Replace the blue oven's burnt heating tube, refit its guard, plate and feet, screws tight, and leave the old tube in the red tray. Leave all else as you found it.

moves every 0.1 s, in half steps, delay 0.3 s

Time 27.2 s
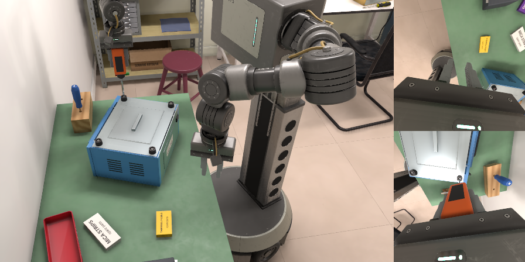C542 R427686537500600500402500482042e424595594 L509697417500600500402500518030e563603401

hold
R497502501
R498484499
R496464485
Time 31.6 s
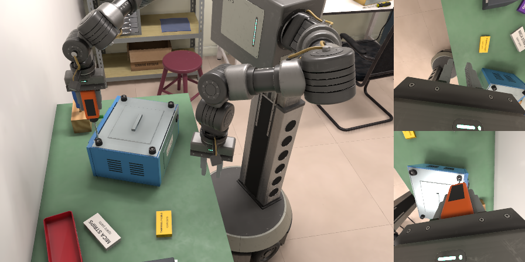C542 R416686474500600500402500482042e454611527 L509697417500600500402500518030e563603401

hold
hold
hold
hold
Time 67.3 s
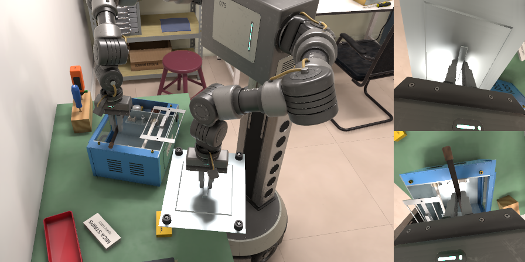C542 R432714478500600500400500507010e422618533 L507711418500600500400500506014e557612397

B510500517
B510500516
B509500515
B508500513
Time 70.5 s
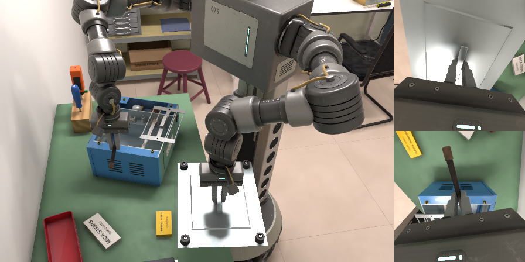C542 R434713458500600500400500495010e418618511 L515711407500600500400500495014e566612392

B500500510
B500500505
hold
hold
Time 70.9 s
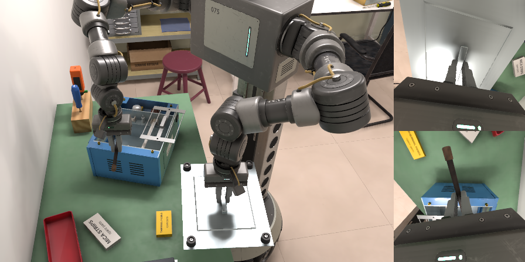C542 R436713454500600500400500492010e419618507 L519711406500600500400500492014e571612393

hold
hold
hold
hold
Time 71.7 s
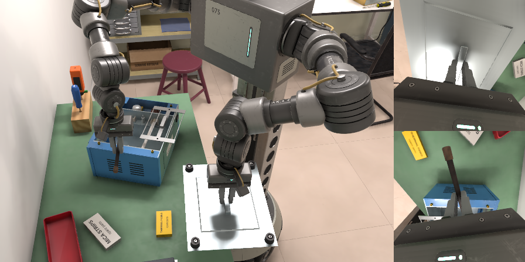C542 R437713454500600500400500492010e419618507 L520711406500600500400500491014e572612393

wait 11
B503500500
B505500500
hold
hold
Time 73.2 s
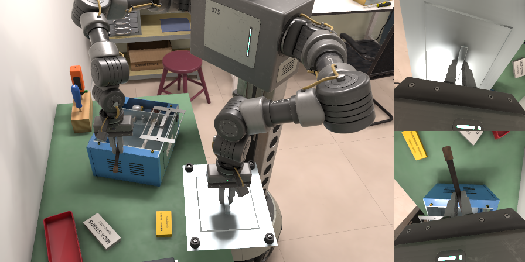C542 R437713454500600500400500492010e419618507 L520711406500600500400500491014e571612393

hold
hold
hold
hold
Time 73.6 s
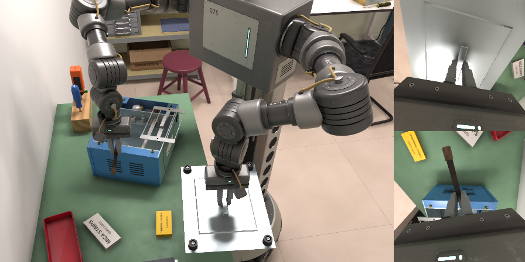C542 R436714453501600500400501492010e418618506 L519711405500600500400500491014e571612392

hold
hold
hold
hold
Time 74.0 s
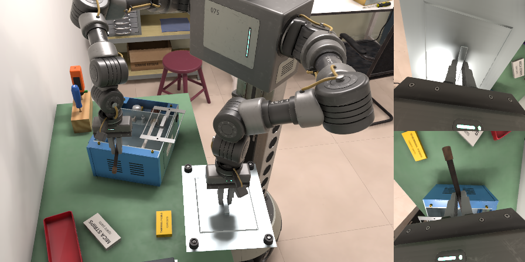C542 R436714453500600500400500492010e418618506 L519711405500600500400500491014e571612392

hold
hold
hold
hold
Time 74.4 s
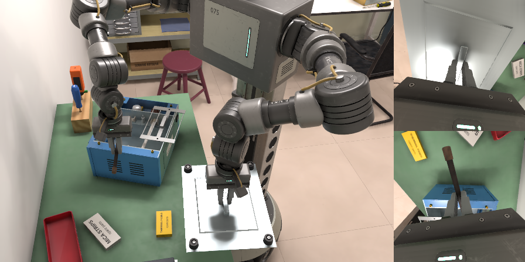C542 R436713453500600500400500492010e418618506 L519711405500600500400500491014e571612392

hold
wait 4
B498500498
B490500491
B475501477
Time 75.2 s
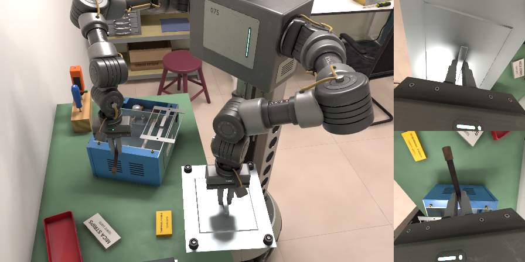C542 R436713453500600500400500492010e418618506 L519711405500600500400500491014e571612392

L501494507 B460501463
R504492515 B449502453
B442503448
B441503446
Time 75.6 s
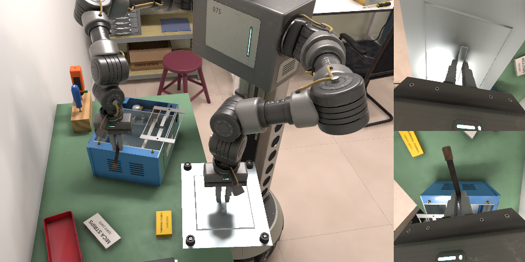C542 R436714464501600501400501497010e423618520 L517712411501600501400501497014e569613397

L502496501 B444503450
B453502459
B465501470
L497502492 B481500485
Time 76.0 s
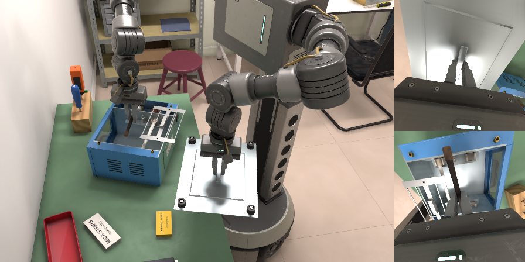C542 R445713502500600499401500513010e438618556 L516710437500600499401500513014e563612412

R498502495 L500500496
hold
hold
hold
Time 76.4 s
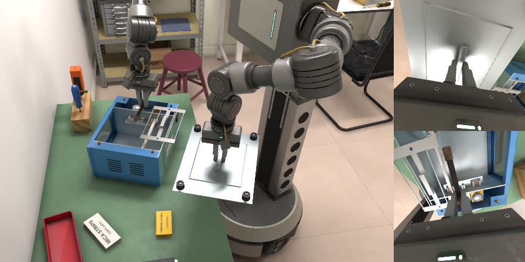C542 R450713514500600499402500519010e446618569 L517711445500600499402500518014e563612418

hold
hold
B501500503
B504500510
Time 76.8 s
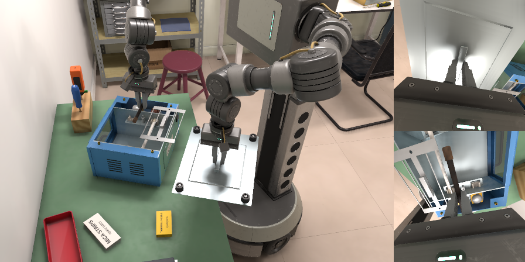C542 R449714513501600500402500519010e446618569 L516711444500600500402500518014e563613418

B508500522
B512500534
R502500496 L504500497 B516501546
B520501555
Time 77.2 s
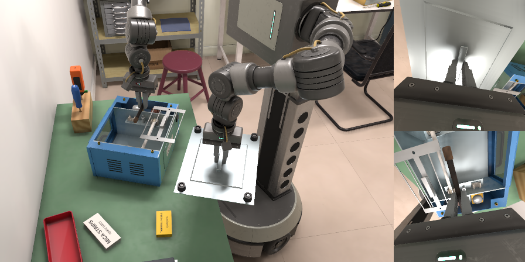C542 R449713509500600500401500516010e445618564 L519711442500600499401500516014e566612417

L504498497 B523501562
R502500496 L501498498 B526502568
B528502576
L503498499 B529502579
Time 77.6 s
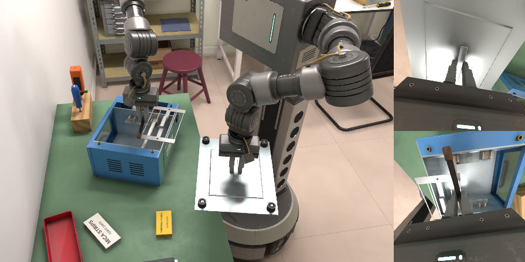C542 R454713485500600500400500501010e441618539 L533711430500600500400500500014e583613412

B529502579
B530502581
B529502579
B528502577
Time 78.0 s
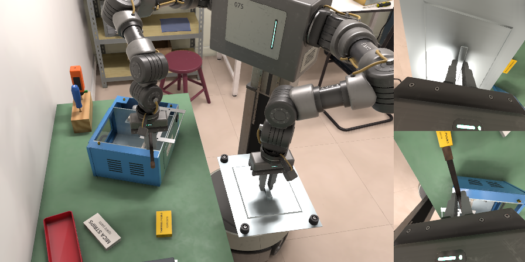C542 R467714451501600500402501478010e442619501 L556711415500600500403500477014e609613410

B526502571
B524502564
B521502556
L498496504 B517501546
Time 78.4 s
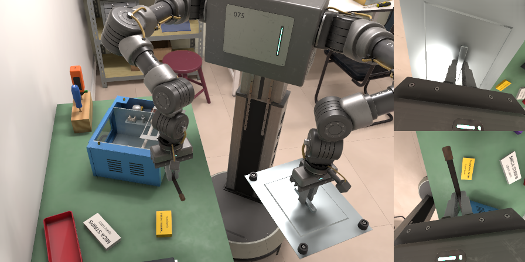C542 R487714422500600500410501457010e451619465 L582711407500600500410500456014e635613414

R498498504 L496496503 B513501535
R496498504 B509501525
B505501514
R496498504 L496496503
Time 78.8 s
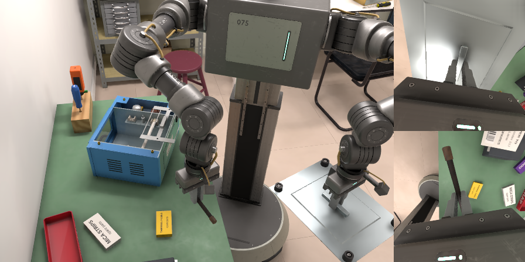C542 R503714406500600500417500444010e461619443 L599711404500600500417500444014e650613419

hold
hold
hold
hold
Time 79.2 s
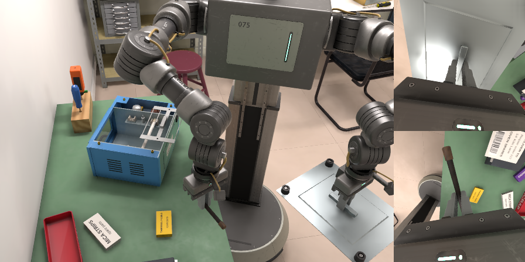C542 R505713404500600500418500442010e462618440 L601711404500600500419500442014e652613420

R482504500499502502500 B500500500
R459508497498502504500
R426516496496504504500
R403520494495504506500
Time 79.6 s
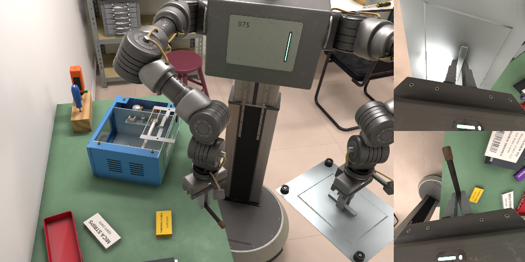C542 R504714404500600500418500442010e462619440 L601711404500600500419500442014e652613420

R389524494495506506500
R383524493496506509500e442508522
R383526493496508509500e445504524
R381524492495506511500
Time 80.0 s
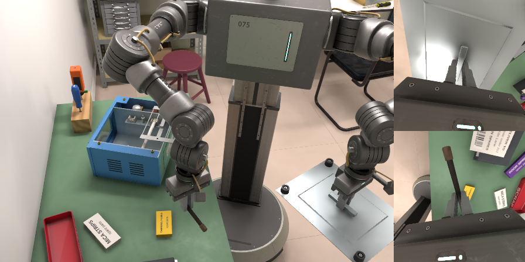C542 R488717402496600497417495445010e452620443 L601711404500600500419500442014e652613420

R383524493493506510500
R382524495493506510500
R380526494494508508500
R381526492496506509500
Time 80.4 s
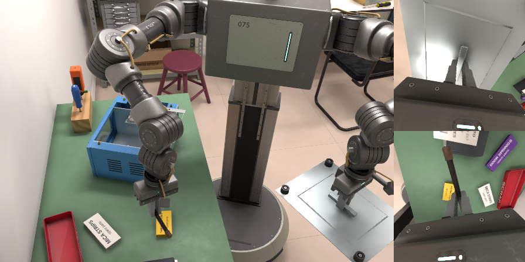C542 R465722401490599494415488449010e442622448 L601711404500600500419500442014e652613420

R381524492496506509500
R383524493495506511500
R381524492495508511500
R384524491495506511500e469544522 Le500498500
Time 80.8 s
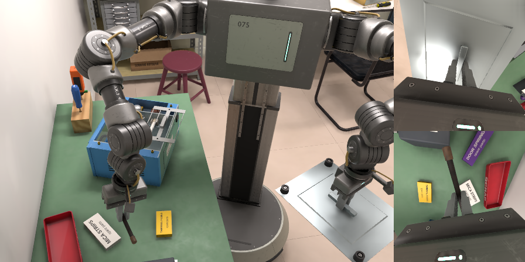C542 R442727399484598492414482453010e433626453 L601711404500600500419500442014e652613420

R381526492496506509500e470558525
R382526495496506509500
R388530496495506511500
R402530496495506511500
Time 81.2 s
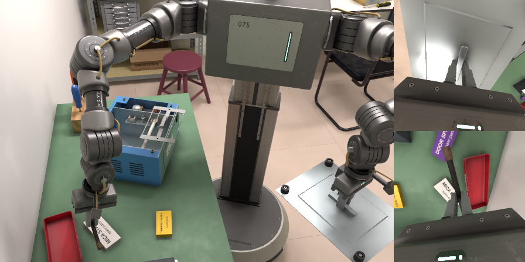C542 R420732397478597489413475457010e427634457 L601711404500600500419500442014e652613420

R433536496
R464536496
R487526498
hold
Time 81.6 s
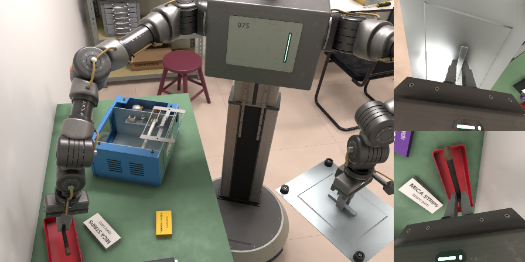C542 R400738396472595488413470461010e427642458 L601711404500600500419500442014e652613420

hold
hold
hold
R502516501500502500500
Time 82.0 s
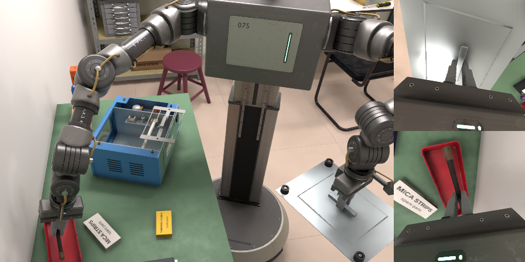C542 R399742396472595488413469461010e428645458 L601711404500600500419500442014e652613420

R502536501
R504556502
R502560501
R502556501
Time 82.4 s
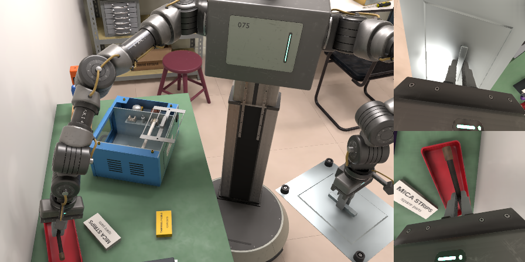C542 R399745396472595488413469462010e429648457 L601711404500600500419500442014e652613420

R500548500497500501500
R500536500
R500528500500500500514
R500516500500500500500
